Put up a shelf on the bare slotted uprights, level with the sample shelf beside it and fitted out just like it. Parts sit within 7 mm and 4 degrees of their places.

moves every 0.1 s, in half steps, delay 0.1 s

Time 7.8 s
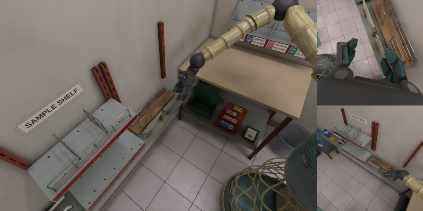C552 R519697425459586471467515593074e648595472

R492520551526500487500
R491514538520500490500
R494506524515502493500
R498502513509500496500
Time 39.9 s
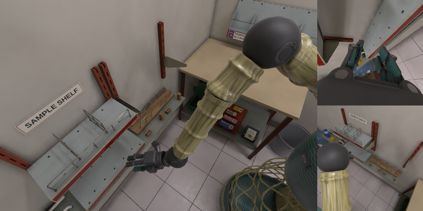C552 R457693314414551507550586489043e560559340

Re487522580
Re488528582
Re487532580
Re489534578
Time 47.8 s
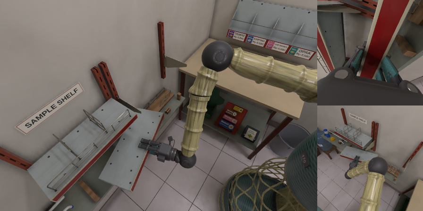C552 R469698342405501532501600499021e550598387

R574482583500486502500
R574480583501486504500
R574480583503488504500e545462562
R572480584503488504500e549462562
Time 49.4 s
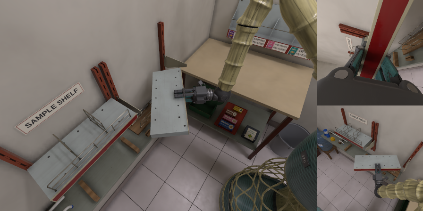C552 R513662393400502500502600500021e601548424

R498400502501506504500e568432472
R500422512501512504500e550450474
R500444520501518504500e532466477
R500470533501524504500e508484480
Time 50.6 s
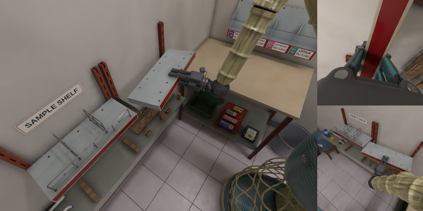C552 R507642408413502548501600499021e604532407

R465504501501512504500
R478502500501508504500
R488500500502506502500
R496498499
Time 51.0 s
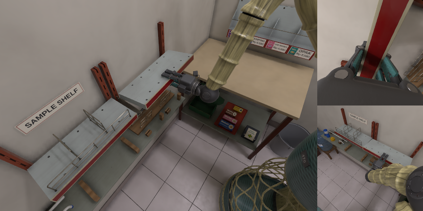C552 R499644409419502558501600499021e596536403

R497496496503500504500
hold
hold
R502496500503500504500
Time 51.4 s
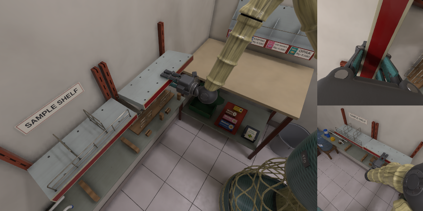C552 R499644409420501559501600499021e595536402

hold
hold
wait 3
R502494498
hold
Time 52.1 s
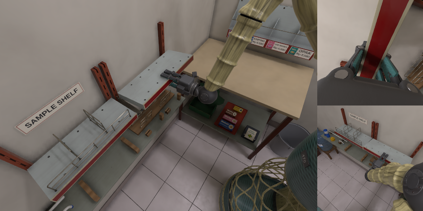C552 R499644409420501559501600499021e595537402

hold
hold
R492496502
R482496503
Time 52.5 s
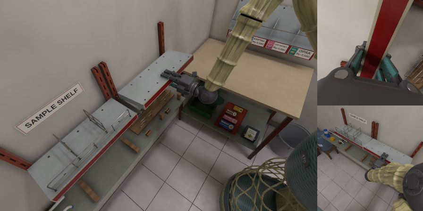C552 R499644409420501559501600500021e595536402

R476500505
R479504506
R487508505
R494514501
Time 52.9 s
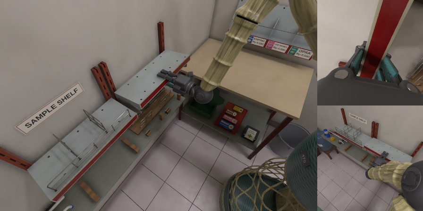C552 R494645410420501559501600500021e593538402

R496514501
R494510503
R491508506503498504500
R493508505
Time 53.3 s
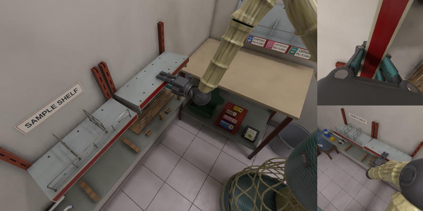C552 R493648411420500559501600500021e590541403

R496510503505500507500
R500512500509500513500
R500514498511500514500
R502516498511500512500
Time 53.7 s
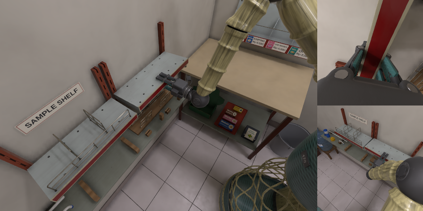C552 R492651412420494560495600504021e586545403

R502512498509498513500
R504508497508498511500e475522489
R502504498505500507500
R502500498
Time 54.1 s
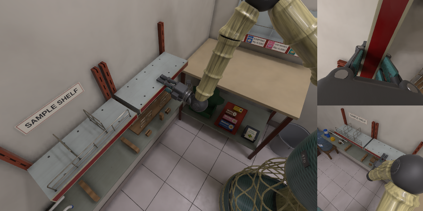C552 R493655412420485559488599509021e580551401

hold
hold
hold
R500498498500500500535
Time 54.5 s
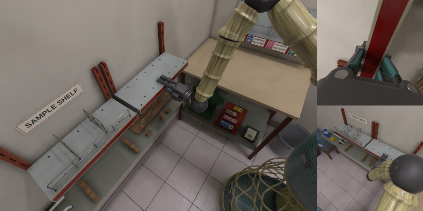C552 R493655411420485559488599509021e579552401

hold
hold
hold
R502502500
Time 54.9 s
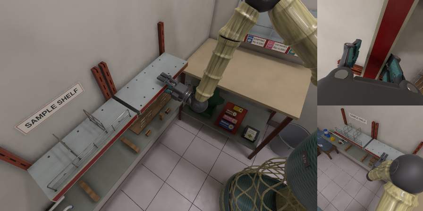C552 R493654411420485559488599509056e579551401

R513502491
R525502481
R542506467
R554514455500500498497
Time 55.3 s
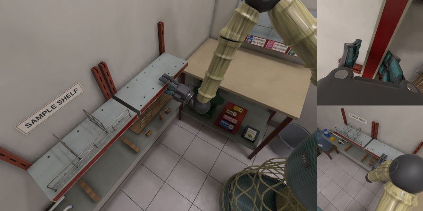C552 R496655409420485559488599509056e579551401

R549528450495500495500
R535542448492500489493
R517564450486500482500e478520490
R501580451483500475493
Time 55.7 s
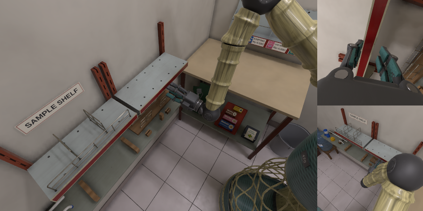C552 R506662398420493559494600505047e577553399

R489586453480500471500
R482586459478500472495
R473582469478500472500
R463576479478498472500
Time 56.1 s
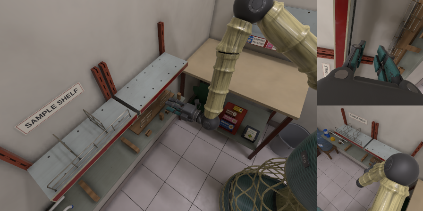C552 R503681389421517559514598490035e572560399

R453566489479498474500
R445558501481498475500
R437550510481498475500
R432544515483498475500
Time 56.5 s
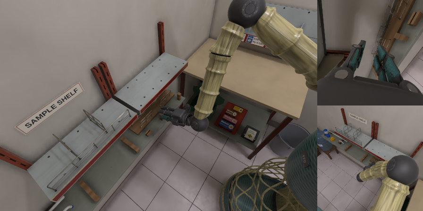C552 R492695387426540554532592476035e570566402

R434540517484500479500
R442536516484500481500
R451528512489498484500
R463520509491498487500
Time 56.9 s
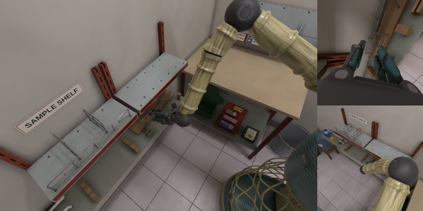C552 R479704391434557549546582466035e569570405

R477512507495500493500
R487506505495500497500
R494502501
hold
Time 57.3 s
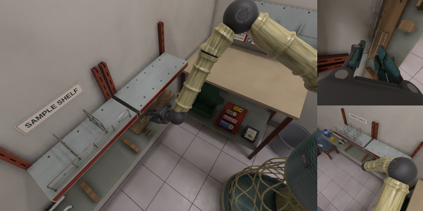C552 R474707392437562546550578463035e568572405

hold
R500500500
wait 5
R500500500
hold
hold
R494508503500500500497e493504493
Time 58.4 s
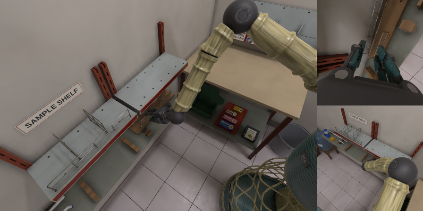C552 R474707392437562546550578463035e568572406

R487518509500500500489
R478528514
R475534519
R475532519
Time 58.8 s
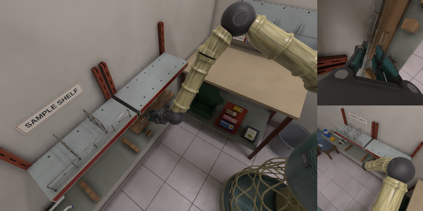C552 R471710394437562546550578463024e565575405

R477528517
R482518512
R487512509
hold
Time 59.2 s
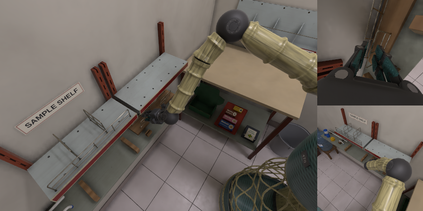C552 R466716398437562546550578463024e563581405

R498500500
R500498498500500500476
hold
hold
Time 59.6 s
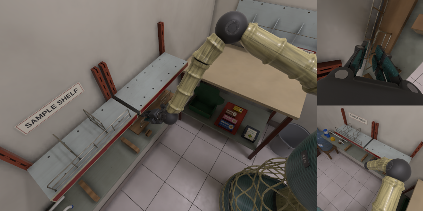C552 R465717398437562546550578463023e563582406

hold
hold
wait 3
R502488498
R506474497
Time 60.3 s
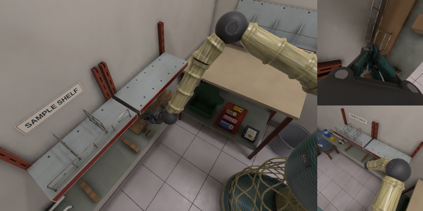C552 R465717398437562546550578463002e562582405

R511454492
R516440487500498498500
R530428478497494496500
R546422466497490494500
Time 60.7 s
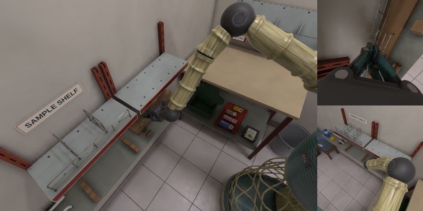C552 R468707396437563545551578463002e566575405

R563428457497484494500
R574440451499476494500
R581454447499468494500
R586458448499464494500
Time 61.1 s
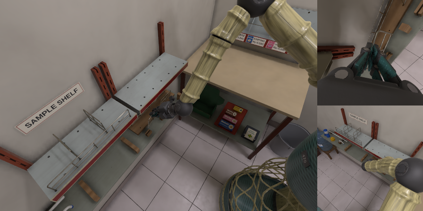C552 R482692386433566535559575470002e577559408

R581452454497464496500
R568440460499464496500
R551428472499464494500
R539416482499464494500
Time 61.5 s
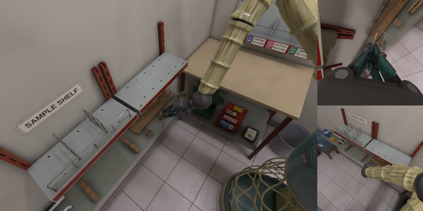C552 R498681377428568516567573486002e593547415

R525402491501466494500
R515392501501466496500
R511388502501466496500
R511386504501466494500
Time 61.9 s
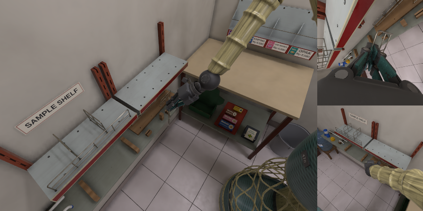C552 R503660376429571497571571504002e613531415

R509386504501466494500
R507386503501466496500
R504394507501466496500
R499404515501468496500
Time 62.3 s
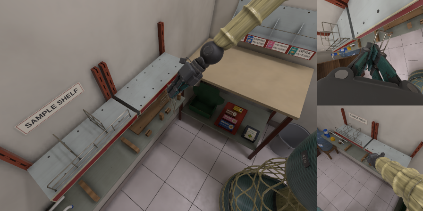C552 R505636377435573481570568522002e631515401

R488420521501468496500
R476438525502470498500
R463460532502472498500
R455476539502472500500
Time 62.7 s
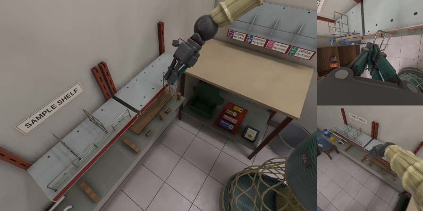C552 R502620381443575467565566538002e637511396

R444494548500474500500
R437508551500476502500
R431516552500476502500
R431518552500476502500
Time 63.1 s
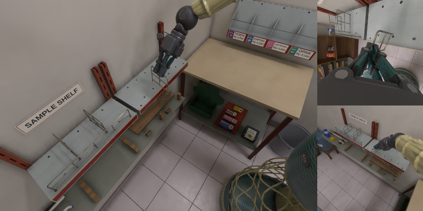C552 R490619391451576457556565551002e627519405

R436518549500480502500
R444516546500482502500
R454512538500484502500
R463508528500488502500
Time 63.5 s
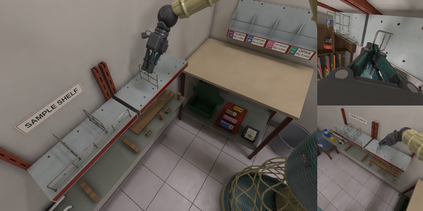C552 R475624403459575449547566559002e610534415

R475504517500492502500
R485502509
R494500503
R500500500502500500500
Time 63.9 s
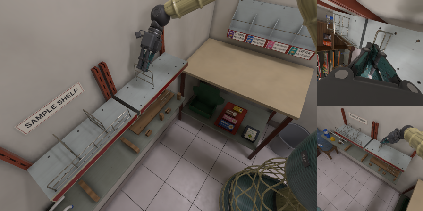C552 R471624406460575448544566561002e606537417

hold
hold
hold
R496508503502500498500
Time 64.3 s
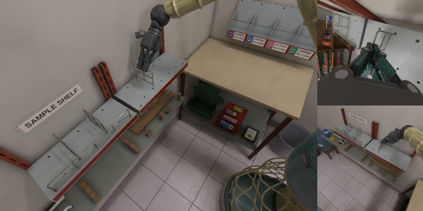C552 R472625406460576448544565562002e606537416

R493518505504500497500
R492518502
R496510501
R502506500
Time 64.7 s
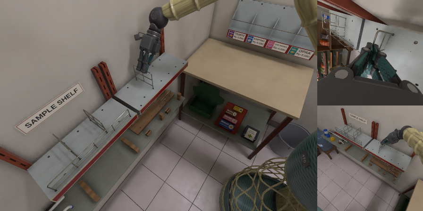C552 R470628406461577449545564563002e604539416

R502508500
R502514500496500503500
R503518504493498505500
R506516509491500506500
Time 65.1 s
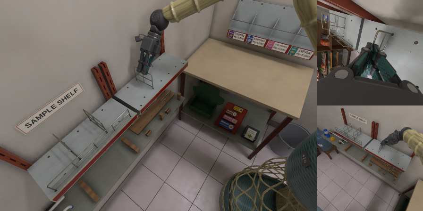C552 R471630406460576448544565562002e604540417

R508514509491500506500
R505506503495500505500
hold
hold
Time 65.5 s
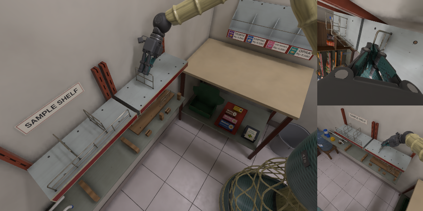C552 R472632408458571444541570558002e606543424

R500504498500500500509
hold
R500502498
R496498493
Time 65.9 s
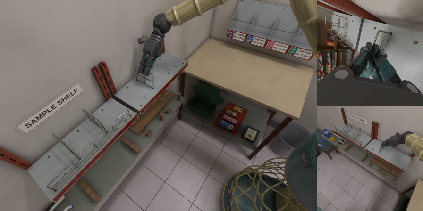C552 R472633408458571444541570558005e606544424

R493498487
R491498487
R492498491
R497500494
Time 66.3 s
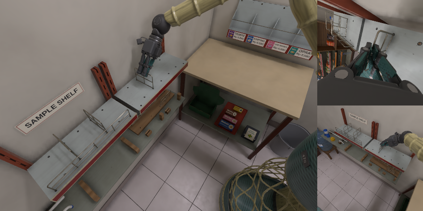C552 R470633406458571444541570558005e605544423

hold
hold
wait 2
R500498498500500500517
hold
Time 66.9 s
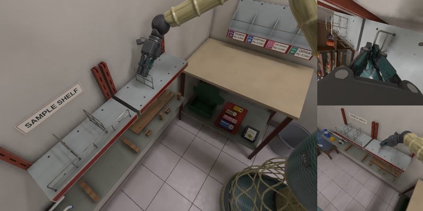C552 R470633406458571444541570558005e604544423

hold
hold
R505494503
R510484510
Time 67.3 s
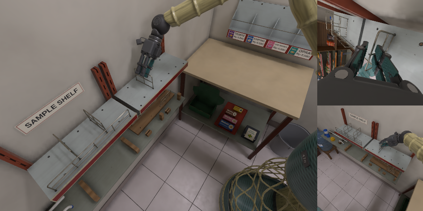C552 R470633406458571444541570558022e604544423

R525472515500502500500
R544464518498504500500
R567468507496510503505
R584480490496516503500
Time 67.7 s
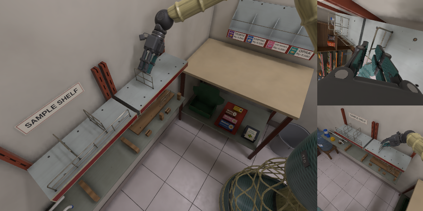C552 R475628409457571444542571557022e611540424

R593492476496522503506
R597500467494524503500
R595510467494526503503
R586520473494526503500
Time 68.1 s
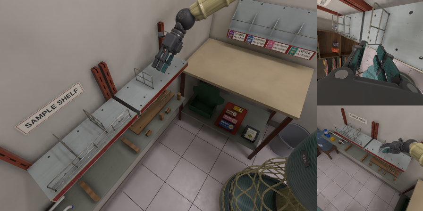C552 R494625405446567450548574548031e633531427

R574534481496528503500
R559544490496530503500
R547558499496532503500
R536570507498536502500
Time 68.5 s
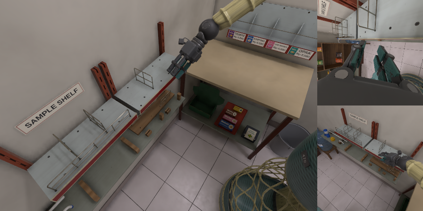C552 R511632401434564461554577534034e650530432

R529578515500538502500
R524582518500538502500
R520586518498538502500
R518588521498538502500
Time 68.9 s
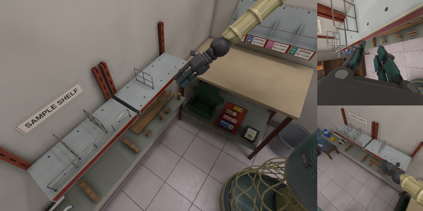C552 R518648403424562480560578517034e654541444

R519588523500538502500
R514582522500536502500
R509578525500536502500
R503576528500534502500
